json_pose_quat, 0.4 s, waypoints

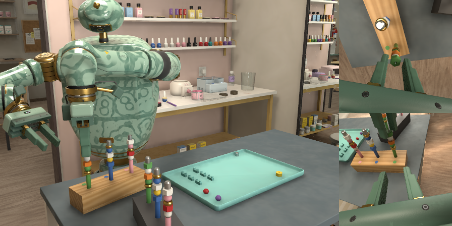R 604 -17 141, 39 77 -50, 89 -45 1, 30. L 662 103 148, -1 0 -100, 95 31 -1, 26. Base. Camera 1378 374 410, -97 -9 -23, -9 100 -1
{"right": {"position": [0.604, -0.017, 0.141], "rotation": [0.261, -0.735, -0.456, -0.430], "gripper": 0.030}, "left": {"position": [0.662, 0.103, 0.148], "rotation": [0.005, -0.589, -0.808, 0.004], "gripper": 0.026}, "base": [0.000, 0.000, 0.000]}

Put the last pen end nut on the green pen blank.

{"right": {"position": [0.628, 0.036, 0.108]}, "left": {"position": [0.634, 0.136, 0.194], "rotation": [0.005, -0.523, -0.852, 0.004]}}
